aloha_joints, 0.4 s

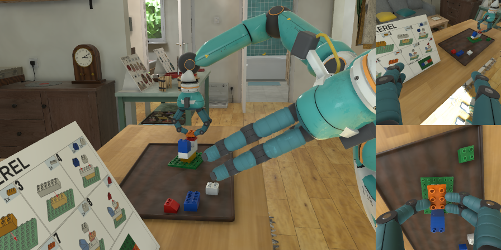R joints 54 120 -57 94 -62 65 22, 366 -601 88, -1 0 -100, -86 50 1, 25, tips 0 -23 130, 12 19 131, -12 19 131. L joints 67 58 -2 139 -96 83 -71, 426 86 281, 42 -70 -58, -86 -51 -2, 126, tips 0 75 145, 12 -74 147, -12 -74 147. Torso joints 397. Base. Camera 590 458 423, -19 -94 -27, -98 20 -3
[1.175, 1.014, -0.033, 2.424, -1.670, 1.442, -1.232, 1.00, 0.000, 0.075, 0.145, 0.012, -0.074, 0.147, -0.012, -0.074, 0.147, 0.938, 2.099, -1.003, 1.640, -1.081, 1.133, 0.378, 0.20, 0.000, -0.023, 0.130, 0.012, 0.019, 0.131, -0.012, 0.019, 0.131, 0.397, 0.000, 0.000, 0.000]

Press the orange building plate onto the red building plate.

[1.174, 1.014, -0.033, 2.424, -1.670, 1.442, -1.232, 1.00, 0.000, 0.075, 0.145, 0.012, -0.074, 0.147, -0.012, -0.074, 0.147, 0.931, 2.095, -1.012, 1.635, -1.072, 1.114, 0.400, 0.08, 0.000, -0.013, 0.124, 0.012, 0.012, 0.128, -0.012, 0.010, 0.127, 0.397, 0.000, 0.000, 0.000]
